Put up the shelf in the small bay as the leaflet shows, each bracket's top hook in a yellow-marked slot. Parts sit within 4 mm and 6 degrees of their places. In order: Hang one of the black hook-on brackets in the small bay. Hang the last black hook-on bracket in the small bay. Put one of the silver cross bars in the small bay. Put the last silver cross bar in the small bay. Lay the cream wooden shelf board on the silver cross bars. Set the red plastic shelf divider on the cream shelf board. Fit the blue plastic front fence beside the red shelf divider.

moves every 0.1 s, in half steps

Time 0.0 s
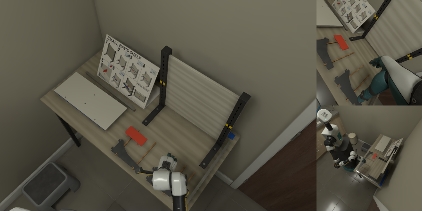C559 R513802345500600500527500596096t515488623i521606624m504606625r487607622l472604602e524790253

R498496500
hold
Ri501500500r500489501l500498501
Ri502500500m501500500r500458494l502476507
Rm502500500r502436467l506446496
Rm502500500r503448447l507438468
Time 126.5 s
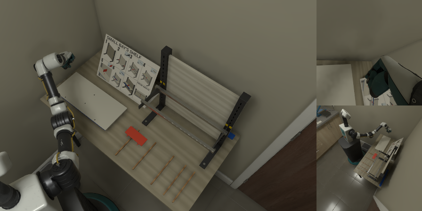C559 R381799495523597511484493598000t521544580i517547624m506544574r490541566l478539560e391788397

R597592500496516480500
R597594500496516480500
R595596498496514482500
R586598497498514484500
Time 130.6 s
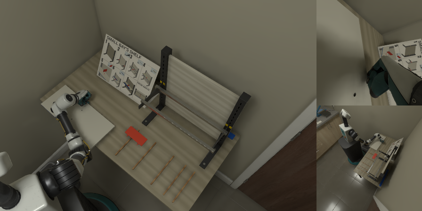C559 R398847464543590501500499600000t521544580i518546624m506544574r490541566l478539560e405826369

R489496479i500497499
R497494492
R502490502i500499500
R507476507
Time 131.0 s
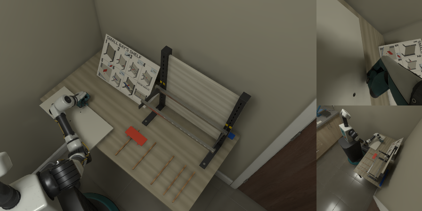C559 R397847462543590501500499600000t521544580i518545624m506544574r490541566l478539560e405827367

R505464505i500501500
R502448504
R502446500
R500458500
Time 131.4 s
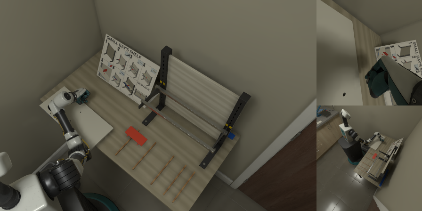C559 R398839463543590501500499600000t521543580i518545623m506544574r490541566l478539560e405825371

Ri499504502
R500494496
Ri500502501
Ri500501500
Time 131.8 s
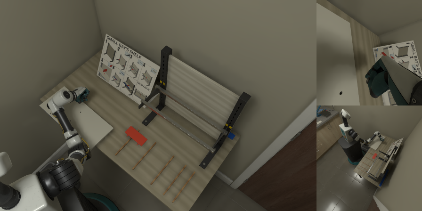C559 R398837463543590501500499600000t521544580i517548625m506544574r490541566l478539560e405824371

R504488501501500496500
R515476506500498488500
R517472508498498486500i500499500
R511482505i500498500
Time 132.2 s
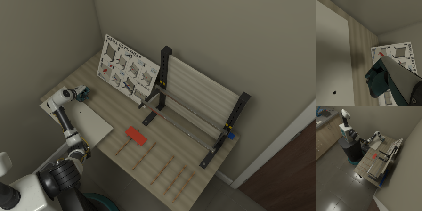C559 R400834464548588501499500600000t521544580i517548624m506544574r490541566l478539560e404823373

Ri500499500
R500494498i500501500
hold
hold
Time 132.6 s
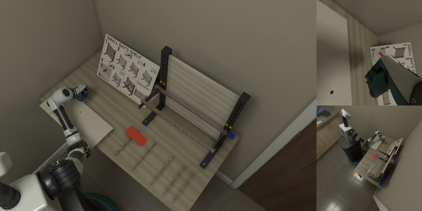C559 R401833465549587500499500600000t521544580i518546624m506544574r490541566l478539560e404823373

Rt500501507i499511503m500500504r500499501
Rt498494527i498528505m499502520r500498514l501498505
Rt496471542i499547503m498522542r499508538l500500526
Rt494447535i502546500m498555545r498544553l497525546
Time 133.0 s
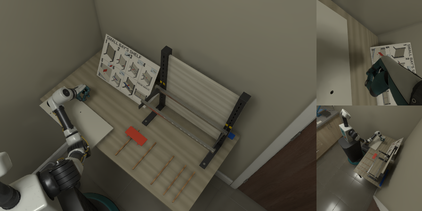C559 R400833465549587500499500600004t519538606i516569629m505546596r490538582l479536568e404823373

Rt496452518i504535496m499553530r498561542l493555541
Rt498470502i504519496m500537510r499552518l493560519
Rt500488498m500519500r500531500l497543496
Rr500514497l501514495
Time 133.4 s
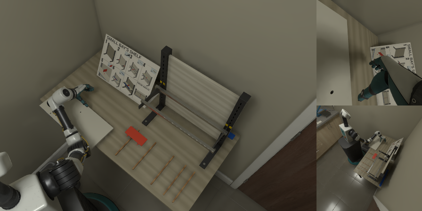C559 R400833465549587500499500600094t515491624i520603625m504598626r488597624l471592608e404823373

Rl501509496
hold
hold
B499501501
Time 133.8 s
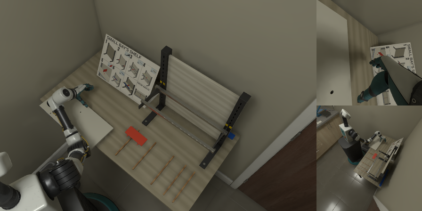C559 R400833465549587500499500600096t516488623i521606624m504606625r488607621l472603603e404823373

B493504510
B483510525
B471516541
B461522555
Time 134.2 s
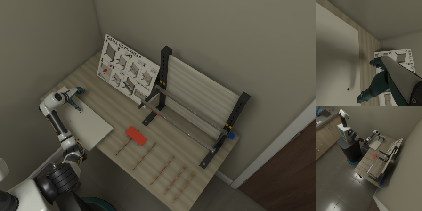C559 R386833456549587504490500600096t516488623i521606624m504606625r488607621l472603603e399823367

B454525564
B450527570
B450526569
B453525566
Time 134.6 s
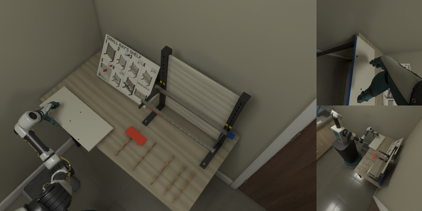C559 R356833429547587515470500596096t516488623i521606624m504606625r488607621l472603603e387823346

B459522558
B467518548
B478512532
B490506515
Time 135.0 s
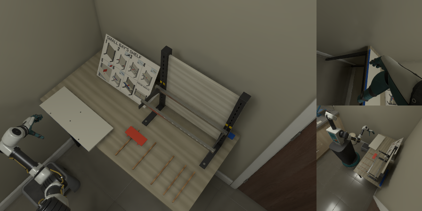C559 R341832411545587521459500591096t516488623i521606624m504606625r488607621l472603603e381822330

hold
hold
hold
hold
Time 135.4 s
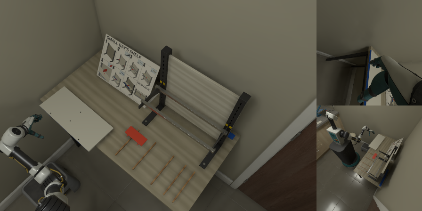C559 R340834413545587520459501591096t516488623i521606624m504606625r488607621l472603603e380823330

R501490492502498500500
hold
R502498498
hold
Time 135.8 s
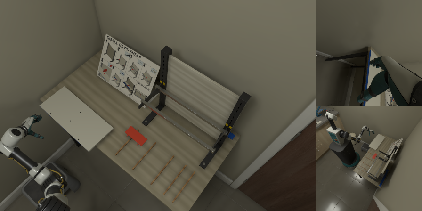C559 R340833412545587521458500591096t516488623i521606624m504606625r488607621l472603603e381823330

hold
hold
hold
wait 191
R500504498505492493500t499512501i500490501m500493500r500492500l500494503
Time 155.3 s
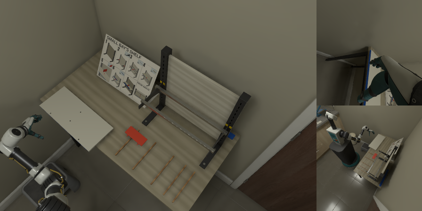C559 R340833412545587521458500591096t516488623i521605624m504606625r488607621l472603603e381823330

R500512500512482486500t499517501i500485501m500488500r500487500l500490505
R502524500517472478500i500486501m500489500r500487500l500490505
R502528502523468473500t500512500i500489500m500488500r500487500l500488503
R504534501524464469500t500513500i500489500m500488500r500487500l500489502
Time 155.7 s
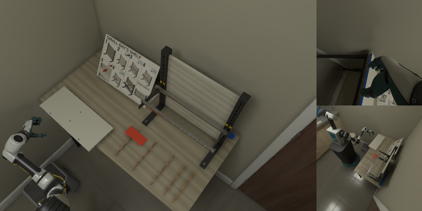C559 R341838413552575541441497581068t515507624i521587626m504592625r488590621l473587609e384827325

R504534501526460466500t500507500i500490500m500488500r500487500l500494500
R504534501526460466500t500506500i500496500m500488500r500495500l500496500
R504536501526460466500t500503500i500495500m500495500r500495500l500497500
R506534501524460467500t500503500m500495500l500497500
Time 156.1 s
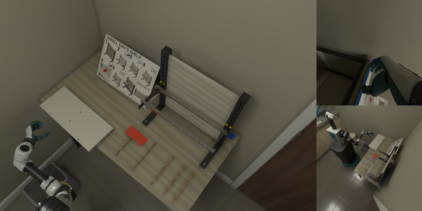C559 R341844415553555564423500563051t515514624i520580626m504579626r488581621l472582609e392832318

R506532501522460465500t500504500m500499500
R508528501520460465500t500501500m500498500
R508526501520462463500t501507499i500496499m500498499
R508524499517462460500t500499500i501500500m500499500
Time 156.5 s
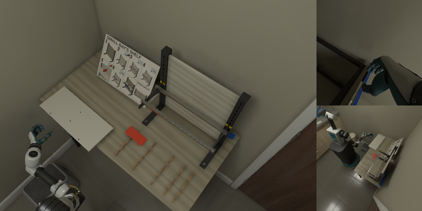C559 R342850416542529586409517538042t515519624i520575625m504577625r488578621l472580609e402835315

R508520497515464458500t500499500
R508516497511468456500
R509512495508472453500i500501500
R509506493504476449500
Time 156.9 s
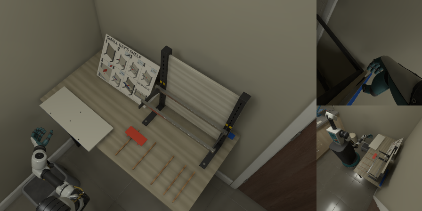C559 R343853416530514595411540522045t515517624i521577626m504577626r488578621l472580609e407836314

R509502489499482446500
R508496487497488444500
R510492485493492444500
R514490484489498443500
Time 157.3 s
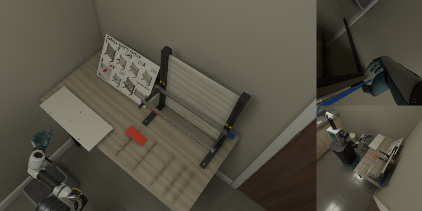C559 R345853414523505597434574512045t515517624i521577625m504577626r488578621l472580609e405836312

R514486482487506445500
R514482480485512445500
R516482480485518447500
R520482481486524451500
